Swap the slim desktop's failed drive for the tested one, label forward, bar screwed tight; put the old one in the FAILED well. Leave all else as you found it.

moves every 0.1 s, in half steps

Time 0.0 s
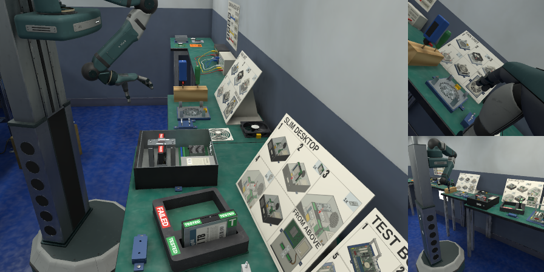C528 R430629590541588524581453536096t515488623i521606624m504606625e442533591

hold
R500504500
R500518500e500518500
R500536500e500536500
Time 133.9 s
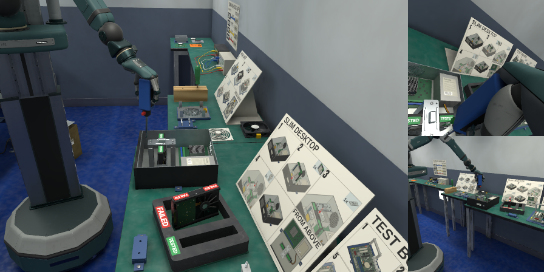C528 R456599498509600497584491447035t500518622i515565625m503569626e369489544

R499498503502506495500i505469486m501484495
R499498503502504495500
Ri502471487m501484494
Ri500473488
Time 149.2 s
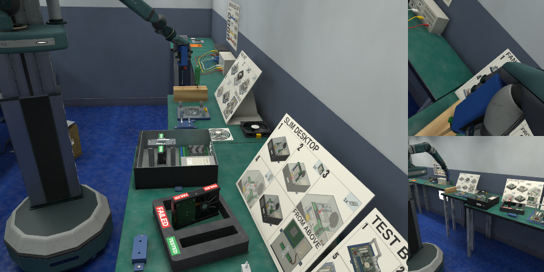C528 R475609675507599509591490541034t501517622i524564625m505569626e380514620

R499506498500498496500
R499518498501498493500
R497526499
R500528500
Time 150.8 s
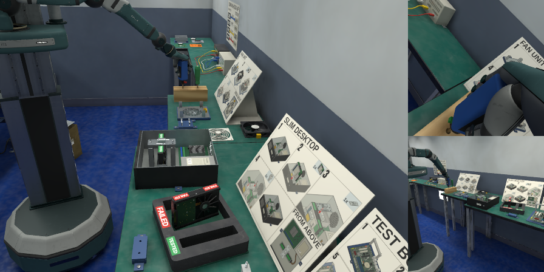C528 R475629675510599509590487542035t501516622i523564625m505569626e382530621

R499492498t500497500i501503500m500503500
R499468498t500496500i501505500m500505500
R500440500t507490501i500518500m500515499
R499410498t511492502i498517500m500512499
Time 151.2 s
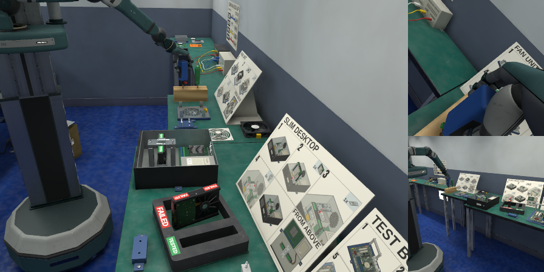C528 R475621675511599510590486542053t504509623i524576626m505579626e382524621

R495396498t511498502i498511500m500508499
R479396490501498497500t507503501i498503500m500501500
R457412476503498492500t504504500m500499500
R429442459506498486500
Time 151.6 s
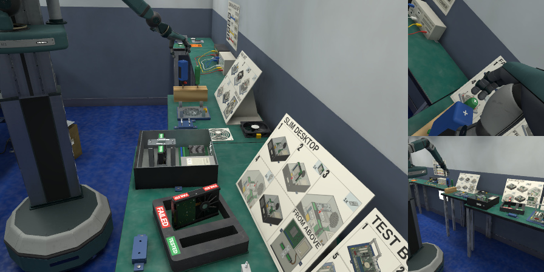C528 R472603673514598511589483542058t513510624i522583626m504583626e377504619

R405474447507498483500t502502500
R392494439508498480500
R390502440508498480500
R392510439507498479500
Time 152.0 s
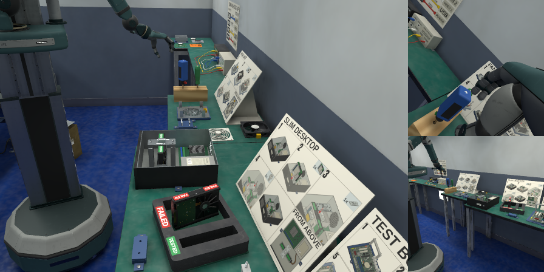C528 R449599661529594517584466542056t515511624i522582626m504582626e370486614

R392520439507498479500
R393528441509500478500
R396534442510500479500
R400538447508500480500
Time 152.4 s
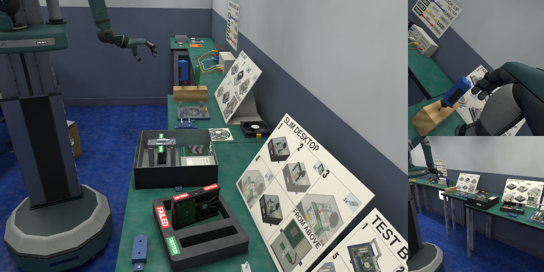C528 R431603650542588523579453540056t515511624i522582626m504582626e369485613

R408538449506500481500
R430530461505500487500
R452522475504500489500
R476512487
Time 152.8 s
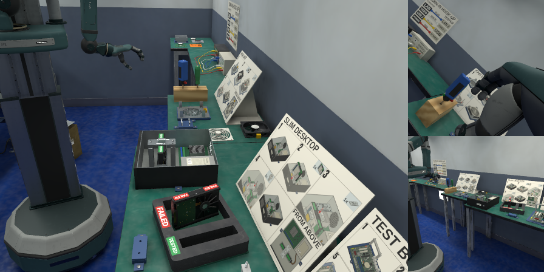C528 R416608642551582526572442538056t515511624i522582626m504582626e373492615

hold
hold
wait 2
R523494515496498504500
R550486529489498510500
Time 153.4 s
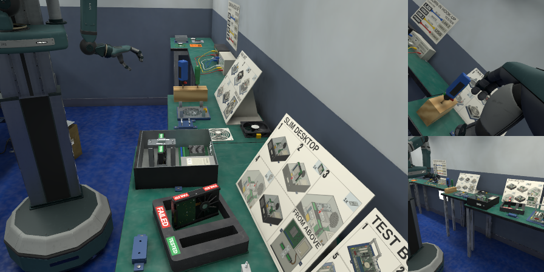C528 R417609643551582526573443539056t515511624i522582626m504582626e373493616

R576478545484496517500
R590472552478494520500
R599468556478494522500
R601468555478494522500
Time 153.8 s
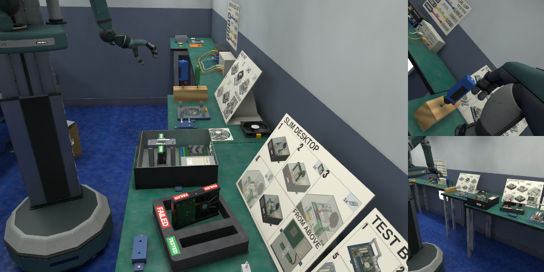C528 R434604652539591515578459548056t515511624i522582626m504582626e368484614

R600474558478494522500
R600478558478492522500
R601484560479492521500
R603492559479492521500
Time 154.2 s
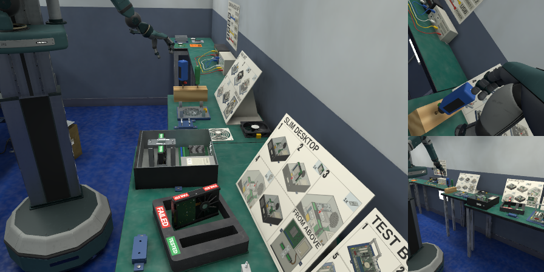C528 R455600664523597502580479557056t515511624i522582626m504582626e370488615

R596502555481492520500
R586510549483494520500
R563512538487494513500
R542510526493496508500
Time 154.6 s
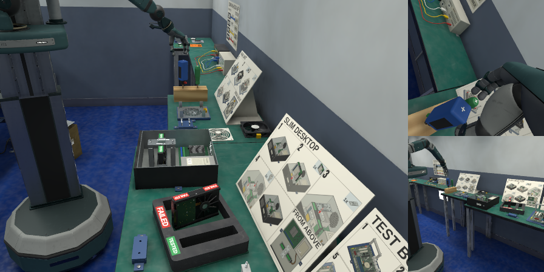C528 R472601673510599491578498562056t515511624i522582626m504582626e378507620

R520504513
R506502504500500500500
hold
hold
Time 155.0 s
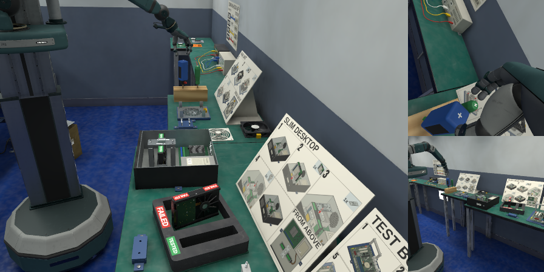C528 R474601675508599490578500563056t515511624i522582626m504582626e379512621

hold
hold
R499520498
R498542496
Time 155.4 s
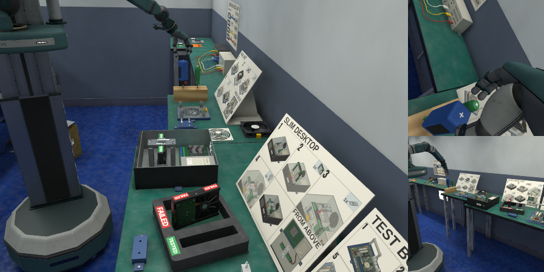C528 R474604675508599490578500562056t515511624i522582626m504582626e379513621

R500552496
R503544496500500500500
R502538495
R500530496
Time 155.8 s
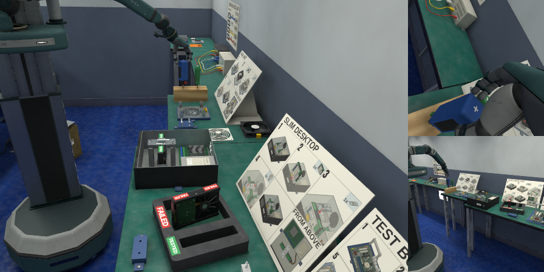C528 R475613674508599489578500562056t515511624i522582626m504582626e381520621

R501516497
hold
R500500500
hold
Rt500506500i500494500m500494500
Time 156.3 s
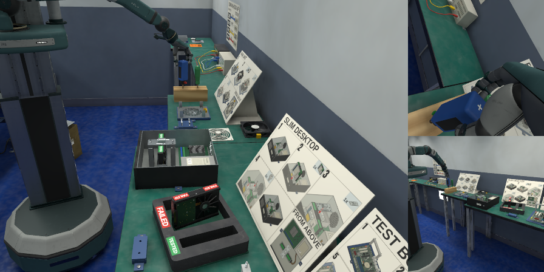C528 R475615674508599489578500562056t515512624i522582626m504582626e381521621

Rt500512500i500488500m500488500
Ri500488500m500488500
Rt500501500i500499500m500499500
Rt501503499i499499499m500501499
Rt501508499i499497499m500500499
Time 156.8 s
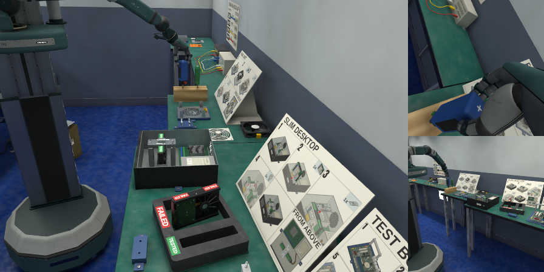C528 R475615674508599489578500562040t515519624i521574625m504575625e381521621

R499498498500502500500t501509499i499494499m500498499
R501498497504508503500t500510499i500493499m500495499
R501498497510516506500i500492499
R501498497515522508500m500495499
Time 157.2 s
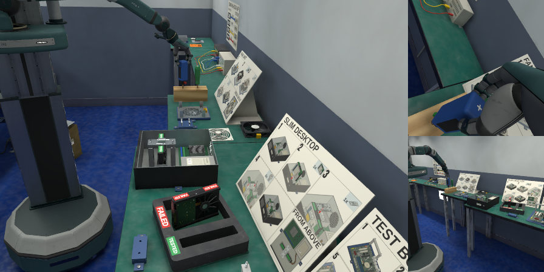C528 R475615674505600493583500556038t515520624i521573625m504574625e381521621

R503498496518528509500t501510498
R503498496519530511500
R503498496521532510500
R501498497521532510500
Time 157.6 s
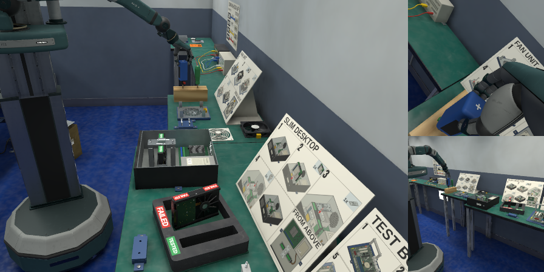C528 R475614673498600507593499537038t515520624i521573626m504573625e381521620

R500498496521530507500
R498498496521528505500
R498498496520526504500
R499498498515520504500
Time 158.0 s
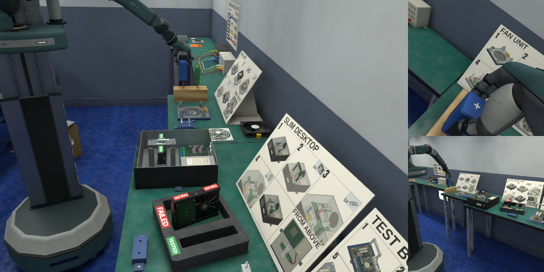C528 R475614673497598521598499519038t515520624i521572626m504573625e382519619

R500498500511512504500
R498500501505506502500
hold
hold
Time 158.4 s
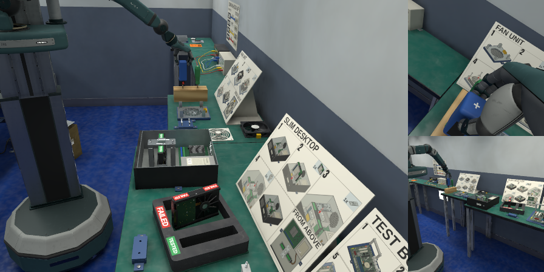C528 R475614673497597524599500515038t515520624i521572626m504573625e382518619

R498498501
hold
hold
hold
R497498504
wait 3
R498496501t501505499i500497499m500498500
Rt500501500i499500500m500499500
Rt500498500i500502500m500502500
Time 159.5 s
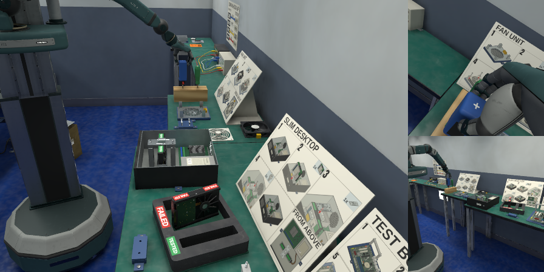C528 R475614673497597524599500515039t514519624i521573625m504573625e382518619

R498492501t500496500i500504500m500504500
R500474496t500491500i501511500m500510500
R496452487500502500500t501492500i500509500
R476440474501498493500t501495500i500506500m500505500
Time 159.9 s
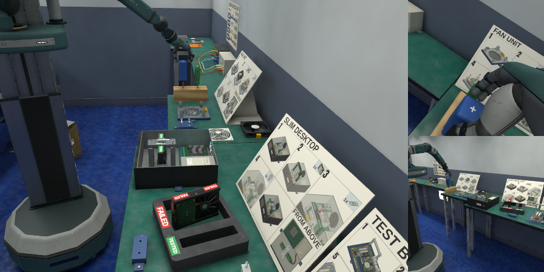C528 R475609672497597525599500514055t514512624i521582626m504581625e381513618

R448442463499494485500
R421458457500490478500
R402478455500486473500
R393492455499486471500
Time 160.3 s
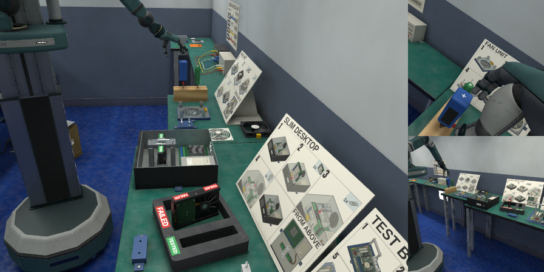C528 R464601665507596525597487519057t515511624i521583626m504582625e374492614

R392498453498486470500
R392504453498486470500
R391508451496488469500
R396514451496488469500
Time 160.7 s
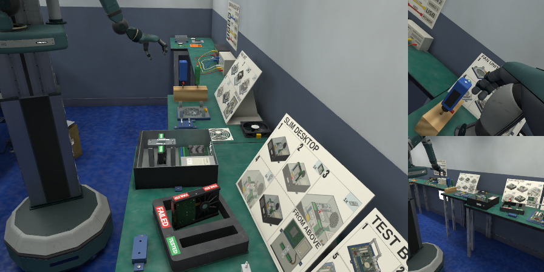C528 R443600655526593526590467528057t515511624i521583626m504582625e368483612

R397518450496490469500
R403522452497492470500
R412520457497492472500
R432518466498494479500
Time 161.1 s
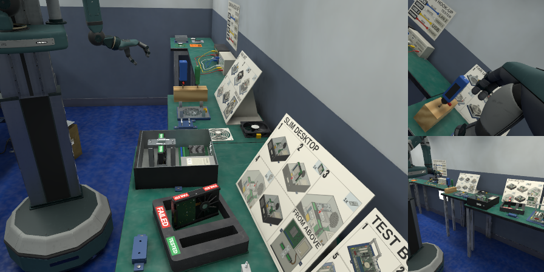C528 R422603644546585526577447536057t515511624i521583626m504582625e369486613

R456512479497496486500
R479508490499498494500
R492504497
hold
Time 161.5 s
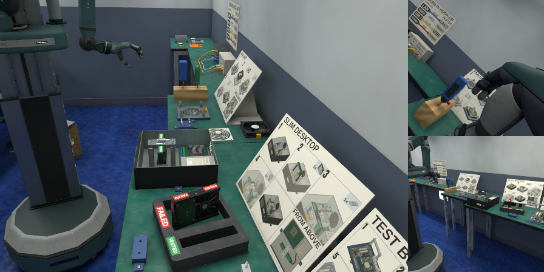C528 R416605641551582526573443537057t515511624i521583626m504582625e371489614

hold
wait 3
R502502499
hold
hold
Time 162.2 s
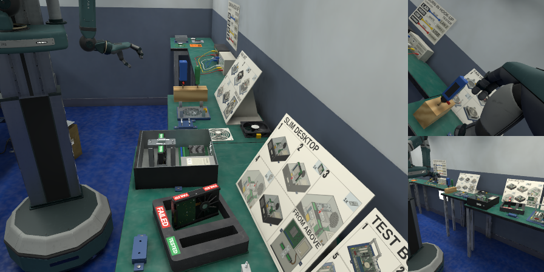C528 R416605641551582526573443537057t515511624i521583626m504582625e372489614

hold
hold
hold
hold
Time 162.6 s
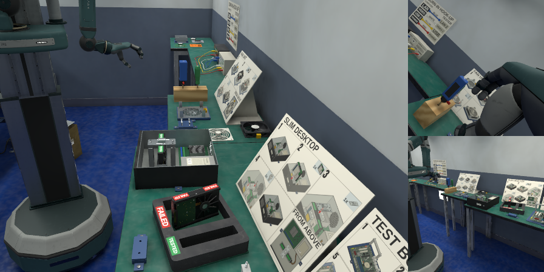C528 R416605641551582526573443537057t515511624i521583626m504582625e372489614

hold
hold
